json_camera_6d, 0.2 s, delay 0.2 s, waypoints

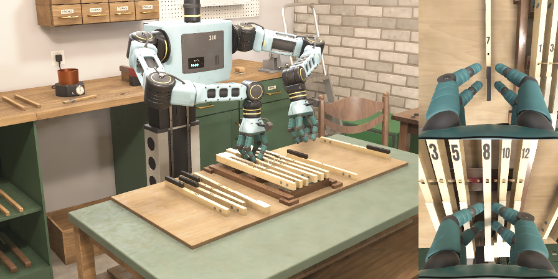R 145 56 1802, 3 98 22, -78 16 -60, 11, tips 19 -14 130, 19 13 131, -19 13 131, -19 -15 131. L 338 -5 1898, 18 98 -2, -79 13 -60, 22, tips 19 19 131, 19 -19 131, -19 -19 132, -19 19 131. Base. Camera 652, -2 -96 -29
{"right": {"position": [0.145, 0.056, 1.802], "rotation": [0.625, 0.149, -0.766, -0.780, 0.162, -0.605], "gripper": 0.011, "thumb": [0.019, -0.014, 0.130], "index": [0.019, 0.013, 0.131], "middle": [-0.019, 0.013, 0.131], "ring": [-0.019, -0.015, 0.131]}, "left": {"position": [0.338, -0.005, 1.898], "rotation": [0.592, -0.120, -0.797, -0.786, 0.132, -0.604], "gripper": 0.022, "thumb": [0.019, 0.019, 0.131], "index": [0.019, -0.019, 0.131], "middle": [-0.019, -0.019, 0.132], "ring": [-0.019, 0.019, 0.131]}, "base": [0.000, 0.000, 0.000]}

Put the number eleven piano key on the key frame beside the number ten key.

{"right": {"position": [0.145, 0.051, 1.801], "rotation": [0.619, 0.156, -0.769, -0.784, 0.163, -0.599], "gripper": 0.013, "thumb": [0.019, -0.014, 0.130], "index": [0.019, 0.015, 0.131], "middle": [-0.019, 0.015, 0.130], "ring": [-0.019, -0.015, 0.131]}, "left": {"position": [0.339, -0.005, 1.898], "rotation": [0.593, -0.118, -0.797, -0.786, 0.130, -0.604], "gripper": 0.022, "thumb": [0.019, 0.019, 0.132], "index": [0.019, -0.019, 0.131], "middle": [-0.019, -0.019, 0.131], "ring": [-0.019, 0.019, 0.131]}, "base": [0.000, -0.001, 0.001]}
